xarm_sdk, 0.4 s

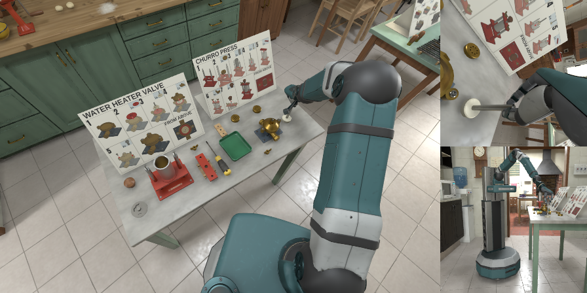R 721 94 927, 25 -32 -91, 80 60 0, 0, tips 16 35 124, 17 56 125, 7 44 69. Base. Head 19 60. Camera 3 195 1643, 47 17 -87, 33 -94 0
arm.set_servo_cartesian([721.3, 93.8, 927.1, 180.0, 24.1, 127.2])
arm.set_gripper_position(0)
arm.move_thumb(15.5, 35.1, 124.3)
arm.move_index(16.8, 56.1, 125.5)
arm.move_middle(6.6, 44.0, 68.6)
base.move(0.0, 0.0, 0.0)
head.move(19.4, 60.1)

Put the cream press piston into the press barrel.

arm.set_servo_cartesian([721.4, 93.9, 949.9, 180.0, 24.1, 127.2])
arm.move_thumb(17.3, 50.9, 119.2)
arm.move_index(18.9, 41.0, 119.6)
arm.move_middle(6.6, 44.1, 65.2)
